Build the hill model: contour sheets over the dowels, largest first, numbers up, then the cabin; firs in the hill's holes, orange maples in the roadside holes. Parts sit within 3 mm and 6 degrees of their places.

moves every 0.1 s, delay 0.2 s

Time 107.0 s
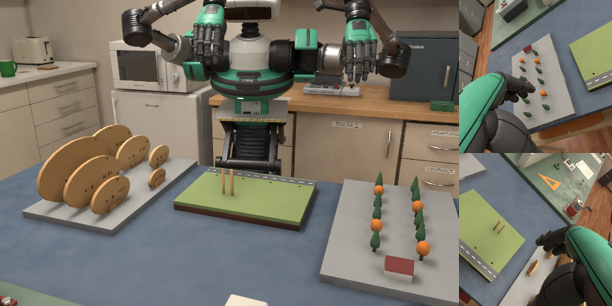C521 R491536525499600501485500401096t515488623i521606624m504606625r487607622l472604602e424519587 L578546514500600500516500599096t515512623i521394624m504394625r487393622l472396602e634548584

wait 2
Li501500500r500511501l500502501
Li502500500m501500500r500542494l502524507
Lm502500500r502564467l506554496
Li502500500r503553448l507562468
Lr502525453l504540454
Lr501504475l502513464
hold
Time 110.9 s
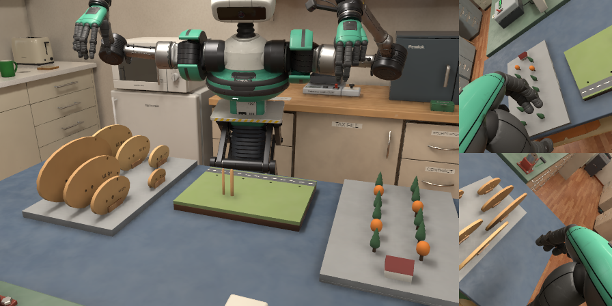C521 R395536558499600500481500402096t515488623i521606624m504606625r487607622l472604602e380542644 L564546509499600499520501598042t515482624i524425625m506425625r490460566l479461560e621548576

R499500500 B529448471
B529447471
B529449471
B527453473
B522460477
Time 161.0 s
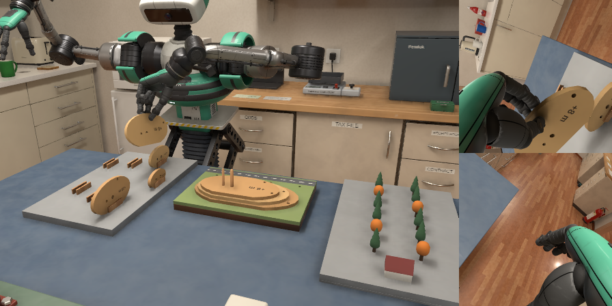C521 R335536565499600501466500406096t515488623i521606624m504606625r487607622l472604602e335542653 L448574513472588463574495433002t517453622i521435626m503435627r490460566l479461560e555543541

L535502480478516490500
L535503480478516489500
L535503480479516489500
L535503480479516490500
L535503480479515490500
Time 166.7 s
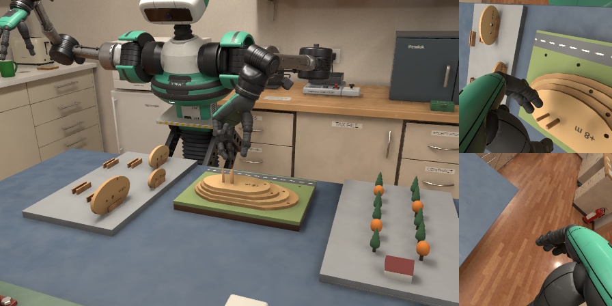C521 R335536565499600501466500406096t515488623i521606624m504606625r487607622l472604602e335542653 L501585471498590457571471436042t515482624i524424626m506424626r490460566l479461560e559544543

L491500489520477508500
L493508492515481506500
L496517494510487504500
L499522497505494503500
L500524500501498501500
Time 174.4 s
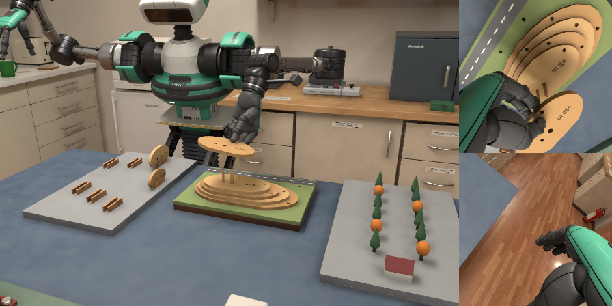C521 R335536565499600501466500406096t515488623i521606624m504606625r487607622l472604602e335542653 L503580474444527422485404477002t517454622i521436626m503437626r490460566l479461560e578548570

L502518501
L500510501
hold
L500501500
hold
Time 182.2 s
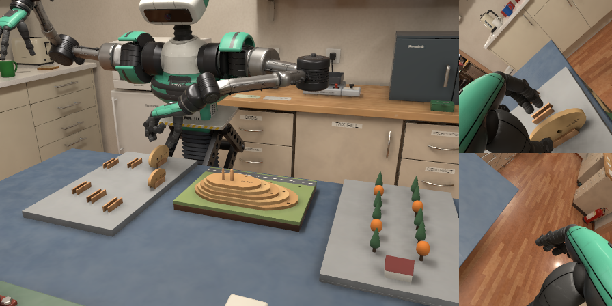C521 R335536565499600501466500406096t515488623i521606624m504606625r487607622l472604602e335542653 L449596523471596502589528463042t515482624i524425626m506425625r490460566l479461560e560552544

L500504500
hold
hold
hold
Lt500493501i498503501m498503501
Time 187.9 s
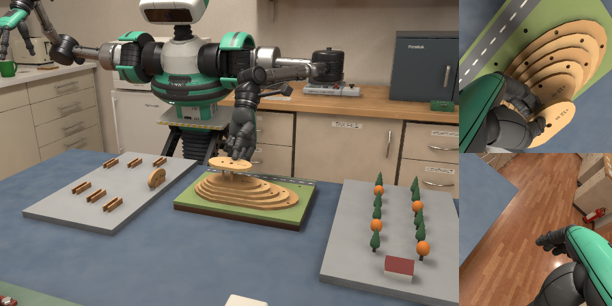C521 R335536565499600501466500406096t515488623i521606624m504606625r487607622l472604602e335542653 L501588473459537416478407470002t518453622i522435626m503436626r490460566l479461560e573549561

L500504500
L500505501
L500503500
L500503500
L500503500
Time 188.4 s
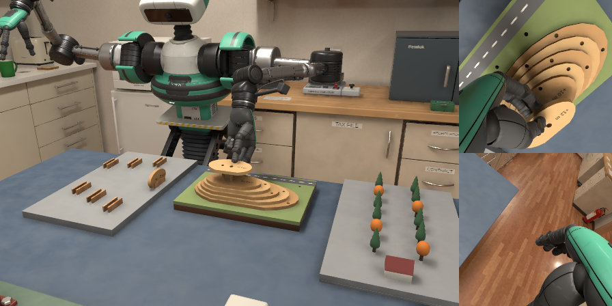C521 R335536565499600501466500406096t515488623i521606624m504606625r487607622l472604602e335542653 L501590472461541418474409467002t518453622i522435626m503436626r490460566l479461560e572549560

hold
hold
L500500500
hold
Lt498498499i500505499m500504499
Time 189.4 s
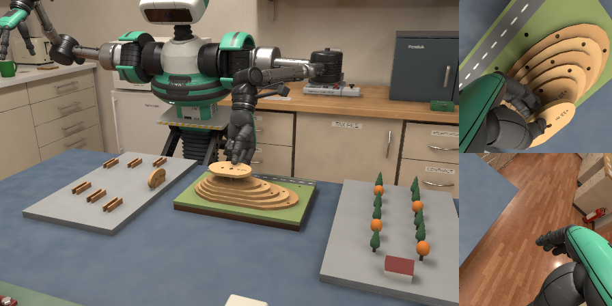C521 R335536565499600501466500406096t515488623i521606624m504606625r487607622l472604602e335542653 L501591473461541418474409467005t518455623i523434627m503436626r490460566l479461560e573549560

L507492514t500508500i500495499m500495499
L505490510t499518501i500492499m501490499
L502490504t498522502i501491499m502489499
L500494501t498518502i501495500m503493500
Lt498511501i501499500m502499500
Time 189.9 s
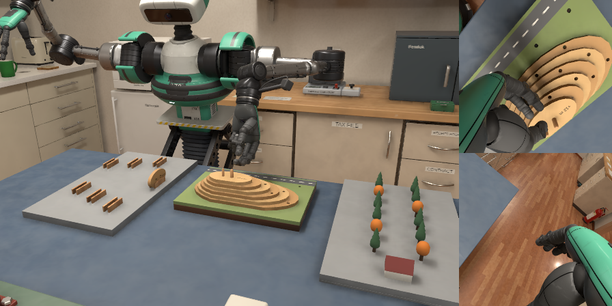C521 R335536565499600501466500406096t515488623i521606624m504606625r487607622l472604602e335542653 L504587479461541418474409467024t517466623i523427626m503428625r490460566l479461560e576548565

L500499500
hold
Lt500501500i500501500
hold
L500498500
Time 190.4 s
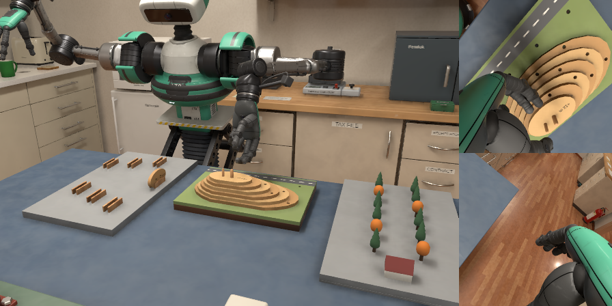C521 R335536565499600501466500406096t515488623i521606624m504606625r487607622l472604602e335542653 L504586479461541418474409467042t515481624i524424626m506424625r490460566l479461560e576548565

L499490500501500500500
L497482500502498501500m501500500
L489485502508492504500
L481493503515486507500e485492473
L476500503518483508500e481489470
L475503503519482508500e478492471
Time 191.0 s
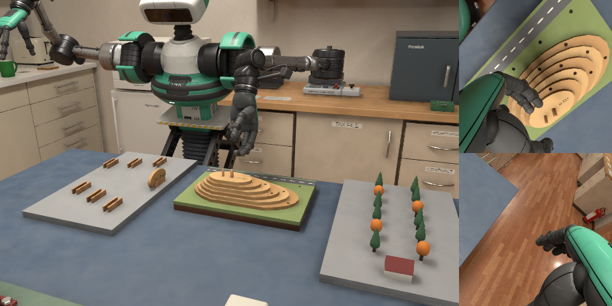C521 R335536565499600501466500406096t515488623i521606624m504606625r487607622l472604602e335542653 L501581479465547419481412457042t515481624i524425626m507424625r490460566l479461560e572547559

L476505503519482508500
L476504503519482508500
L477504503519482508500
L476504502519482508500
L477504502518482508500
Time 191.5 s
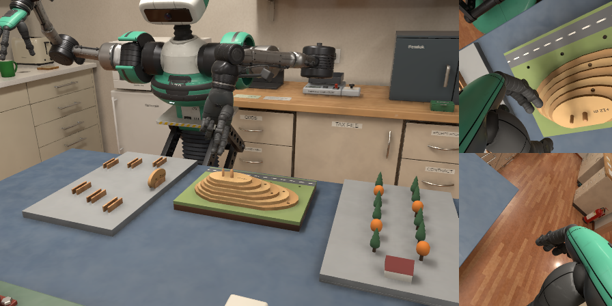C521 R335536565499600501466500406096t515488623i521606624m504606625r487607622l472604602e335542653 L488584482483571432514433427042t515481624i524425626m507424625r490460566l479461560e560544545

L477505502518482508500
L477505502519482509500
L477505502519482509500
L477505502518482508500
L478505502518482508500
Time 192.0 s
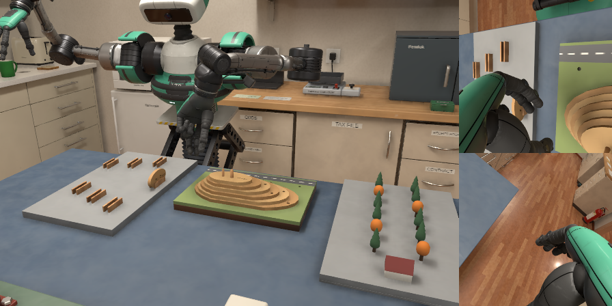C521 R335536565499600501466500406096t515488623i521606624m504606625r487607622l472604602e335542653 L476587484490590457549467420042t515481624i524425626m507424625r490460566l479461560e550545537

L478505502518481509500
L478505502519481509500
L478506502519482509500e492507496
L479507502518482508500e494507497
L480507502518482508500e496509498
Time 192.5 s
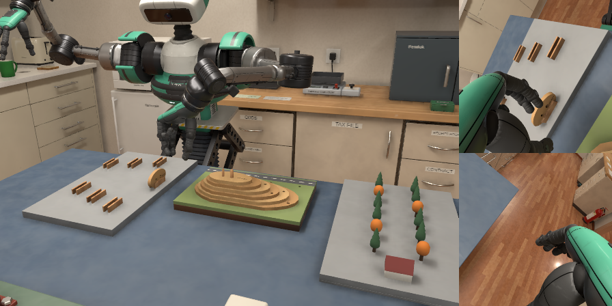C521 R335536565499600501466500406096t515488623i521606624m504606625r487607622l472604602e335542653 L463590486486598487578503437042t515481624i524425626m507424625r490460566l479461560e544549533

L481510502517483508500
L487517501511488506500
L493523501505494503500
L498522501502498501500
L500517501
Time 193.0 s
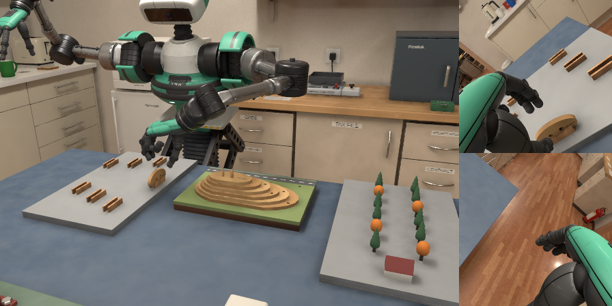C521 R335536565499600501466500406096t515488623i521606624m504606625r487607622l472604602e335542653 L453597488474596510590527465042t515481624i524425626m507424625r490460566l479461560e542554533

L500511500
hold
L501501500
hold
hold
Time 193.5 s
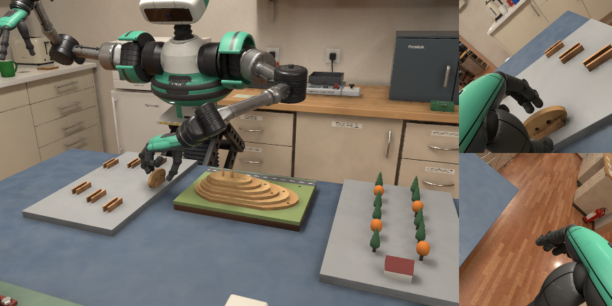C521 R335536565499600501466500406096t515488623i521606624m504606625r487607622l472604602e335542653 L453604488474596510590528466042t515481624i524425626m507424625r490460566l479461560e542556533

hold
Lt500492501i498503501m498503501
Lt500491500i499503501
Lt500490500m498503501
Lt501489499i500503501m498504501
Lt502490499i500503500m499504500
Lt502490499i500504500m499505500
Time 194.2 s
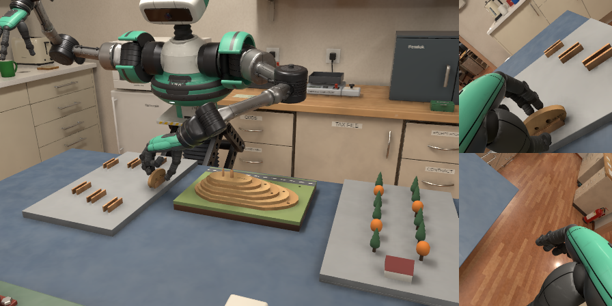C521 R335536565499600501466500406096t515488623i521606624m504606625r487607622l472604602e335542653 L453604488474596510590528466030t515472625i523427627m505427626r490460566l479461560e542556533

Lt502490498i500505499m500505499
Lt502490498i500505500m500505499
Lt502490498i499504500m500505499
Lt501493498i499504499m500505499
Lt501494498i499506499m500505499
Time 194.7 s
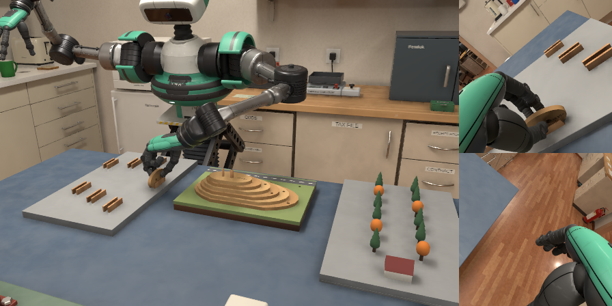C521 R335536565499600501466500406096t515488623i521606624m504606625r487607622l472604602e335542653 L453604488474596510590528466008t518457623i523434627m504435626r490460566l479461560e542556533

Lt500491497i500507499
L500498500t500489496i500506499
L500492500t499488495i500506498
L500484500t499487495
L500477500t499487494
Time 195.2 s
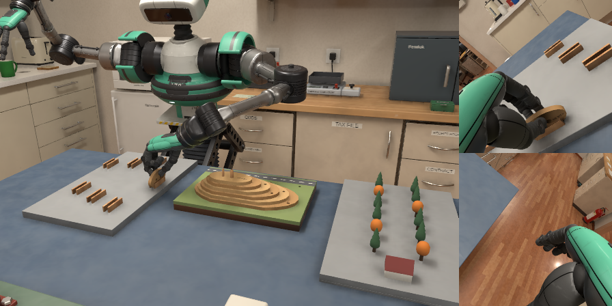C521 R335536565499600501466500406096t515488623i521606624m504606625r487607622l472604602e335542653 L453603488474596510590528466003t518454622i522436627m503436626r490460566l479461560e542556533

L501473500499501500500
L506473499493506497500
L513477497485511494500
L517484496481514491500
L518490496481515490500
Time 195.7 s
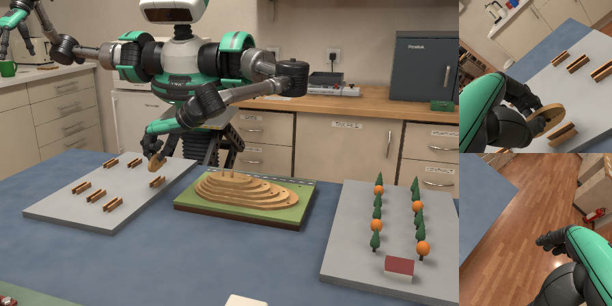C521 R335536565499600501466500406096t515488623i521606624m504606625r487607622l472604602e335542653 L455590487477597504588523459002t518452622i522434627m503435626r490460566l479461560e543550533

L518494496481515491500
L519496496480515491500
L519497496480516490500
L519496496480515490500
L519496496480515491500
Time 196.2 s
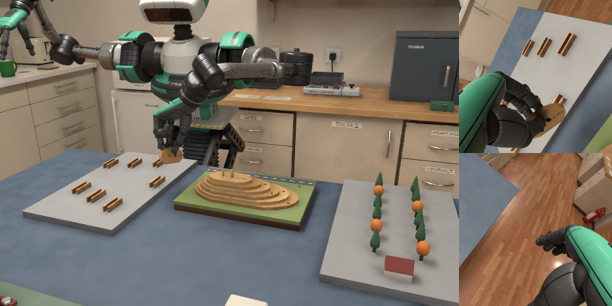C521 R335536565499600501466500406096t515488623i521606624m504606625r487607622l472604602e335542653 L466586483490595472574488433002t518452622i522434627m503435626r490460566l479461560e546545535

L520497497481515491500
L520498496481515490500
L519498496480515490500
L519498496480516491500
L520497496480515491500
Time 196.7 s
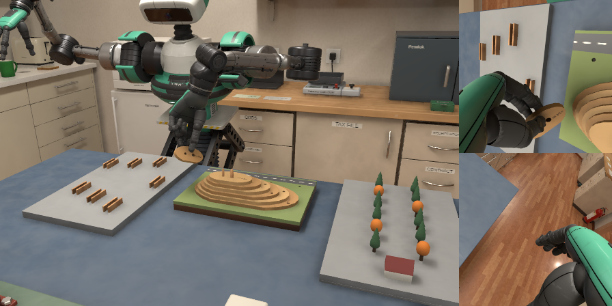C521 R335536565499600501466500406096t515488623i521606624m504606625r487607622l472604602e335542653 L477584480493580440547450428002t518452622i522434627m503435626r490460566l479461560e554543540

L521498495481515491500
L521498495481515490500
L521499495480515490500
L521499495480515491500
L521498494480515491500
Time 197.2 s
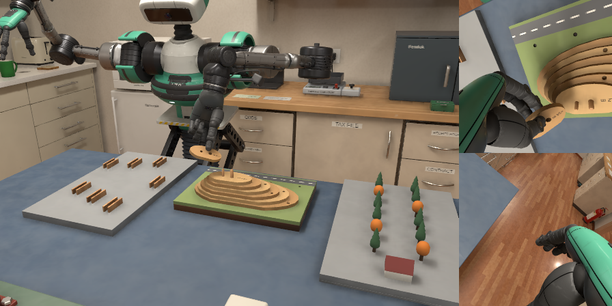C521 R335536565499600501466500406096t515488623i521606624m504606625r487607622l472604602e335542653 L487582476484554417516419444002t518452622i522434627m503435626r490460566l479461560e564545549

L521499494481515491500
L518506495484513492500
L514513496487510494500
L508515498492505497500
L503514500
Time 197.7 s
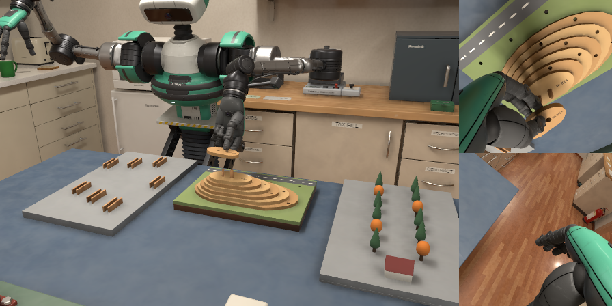C521 R335536565499600501466500406096t515488623i521606624m504606625r487607622l472604602e335542653 L497583472467528410490404474002t518452622i522434627m503435626r490460566l479461560e574548562

L500509500500500500500
L500504500
hold
hold
hold
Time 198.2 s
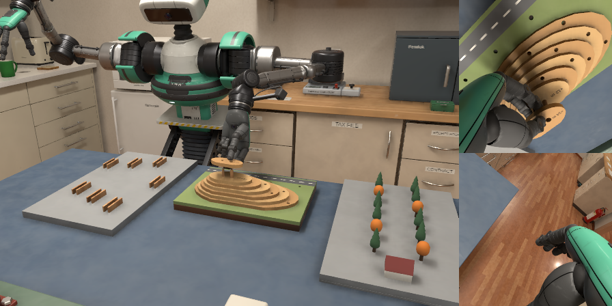C521 R335536565499600501466500406096t515488623i521606624m504606625r487607622l472604602e335542653 L499588472465524410488403479002t518452622i522434627m503435626r490460566l479461560e574549563

L500499499503500499500
L500499498506501497500
L499498498509501495500
L499498497511500495500
L499498497512500495500
L499498497512501494500e488494483
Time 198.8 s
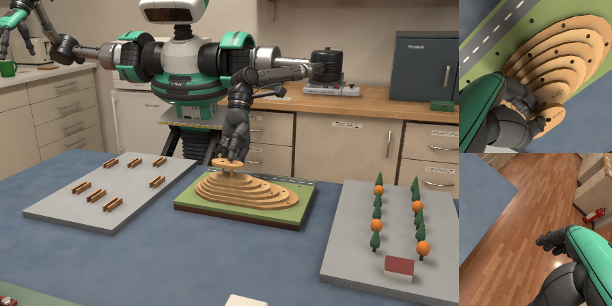C521 R335536565499600501466500406096t515488623i521606624m504606625r487607622l472604602e335542653 L498588472465535413483407469002t518452622i522434627m503435626r490460566l479461560e571548558

L499498497511501494500
L500498497511500495500
L500499497509500495500
L499499498507501496500
L499501499504500498500
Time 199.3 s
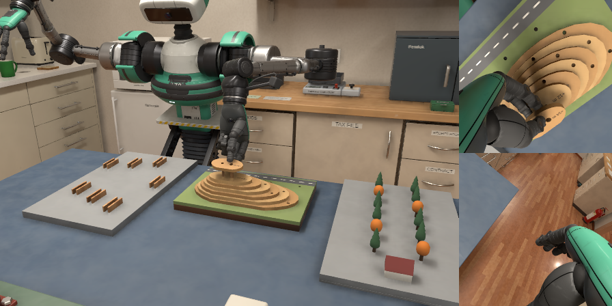C521 R335536565499600501466500406096t515488623i521606624m504606625r487607622l472604602e335542653 L498588470469556423474418450002t518452622i522434627m503435626r490460566l479461560e565545549

L500503500
L501504500
L501504500
L500504500
L500503501
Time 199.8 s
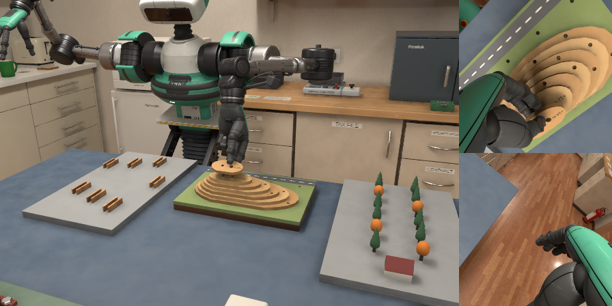C521 R335536565499600501466500406096t515488623i521606624m504606625r487607622l472604602e335542653 L498589470470561426471421446002t518452622i522434627m503435626r490460566l479461560e563545548

L500502501
hold
hold
hold
Lt499499499i500504499m500502499
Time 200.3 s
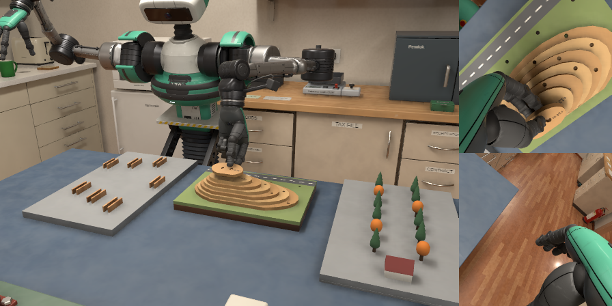C521 R335536565499600501466500406096t515488623i521606624m504606625r487607622l472604602e335542653 L498591470470561426471421446002t518452622i522434627m503435626r490460566l479461560e563546548

L501499501t500501500i500501500m500501500
L503498506i500499500m500499500
L505496513t500500499i500498500m500498500
L506489516t500501500i500497500m500497500
L505480514t500505501i500497500m500496500
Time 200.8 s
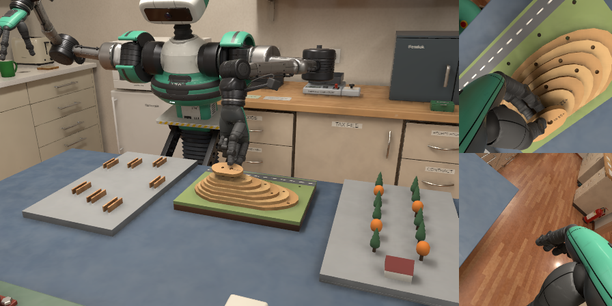C521 R335536565499600501466500406096t515488623i521606624m504606625r487607622l472604602e335542653 L499590473471561426471421446005t518454622i523433627m503434627r490460566l479461560e565546550

L503472508t498517502i500493499m501492499
L501468502t498523502i501490499m502488499
L499473499t498521501i501492499m502491499e498491497
L500481499t499514501i501497500m502496500
L500490500i500501500m501502500
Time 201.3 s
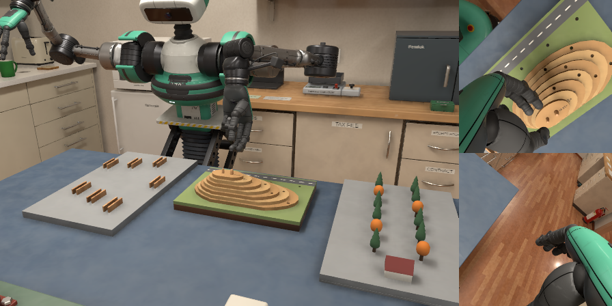C521 R335536565499600501466500406096t515488623i521606624m504606625r487607622l472604602e335542653 L501576477470561426471421446037t516475624i523423626m505422626r490460566l479461560e566543552

Li500502500m501503500
hold
hold
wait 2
B500503500
B500510500
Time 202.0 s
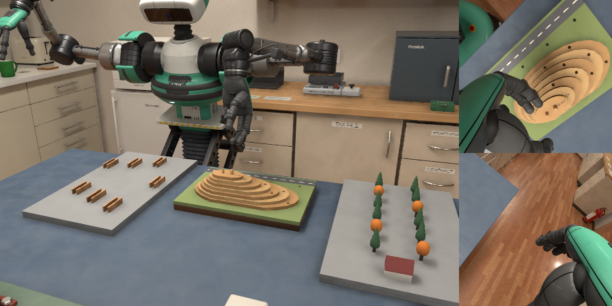C521 R335536565499600501466500406096t515488623i521606624m504606625r487607622l472604602e335542653 L501574477470561426471421446042t515482625i523424626m506424626r490460566l479461560e566542551

B500517500
B501524500
B501531500
B500537499
B500543499
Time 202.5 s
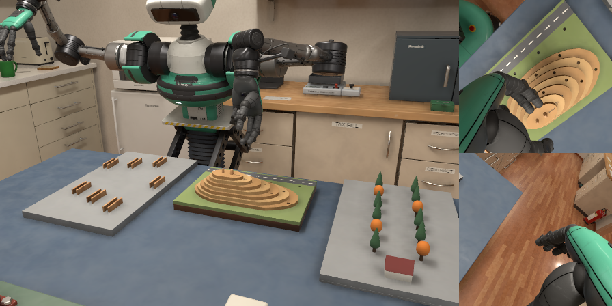C521 R344536561500600501466500406096t515488623i521606624m504606625r487607622l472604602e345542649 L510574473471561426471421446042t515482625i523424626m506424626r490460566l479461560e576542547

B500548500
B500552500
B501556500
B501559500
B500561500
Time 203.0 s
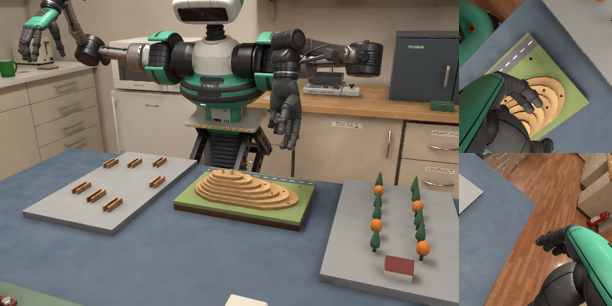C521 R369536552499600501465500406096t515488623i521606624m504606625r487607622l472604602e370542640 L535574463470561426471421446042t515482625i523424626m506424626r490460566l479461560e601542538

B500563500
B501564500
B501563500
B501561499
B500559499
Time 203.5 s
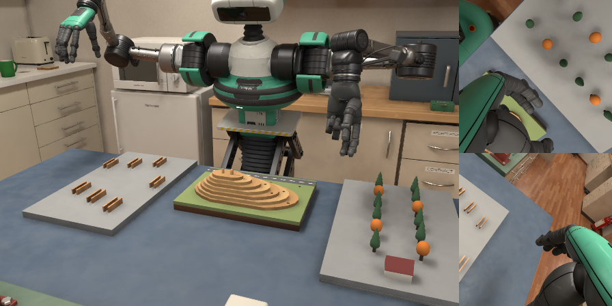C521 R402536540499600501465500406096t515488623i521606624m504606625r487607622l472604602e402542627 L568574451470561426471421446042t515482625i523424626m506424626r490460566l479461560e633542525

B500557500
B500554500
B501549500
B501544500
B500538500
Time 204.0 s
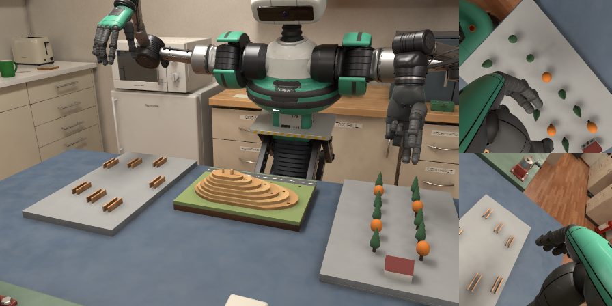C521 R430536529499600501465500406096t515488623i521606624m504606625r487607622l472604602e431542617 L596574440470561426471421446042t515482625i523424626m506424626r490460566l479461560e661542514

B500532500
B500526500
B500519500
B500512500
hold
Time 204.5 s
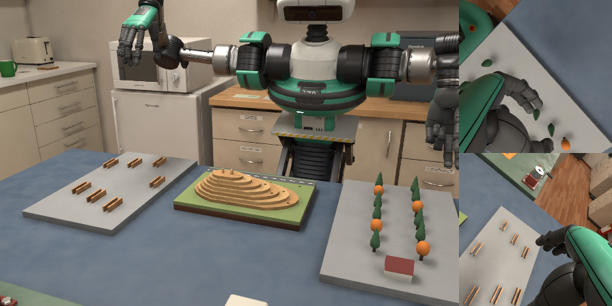C521 R446536523499600501465500406096t515488623i521606624m504606625r487607622l472604602e446542611 L611574434470561426471421446042t515482625i523424626m506424626r490460566l479461560e676542508

hold
hold
hold
hold
hold
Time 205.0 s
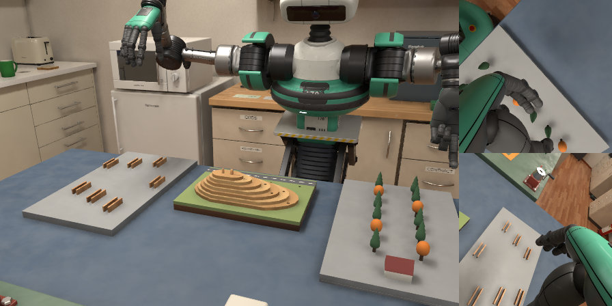C521 R446536523499600501465500406096t515488623i521606624m504606625r487607622l472604602e447542610 L612574433470561426471421446042t515482625i523424626m506424626r490460566l479461560e678542508

hold
hold
hold
L498500500500500501500
L493500499500501503500
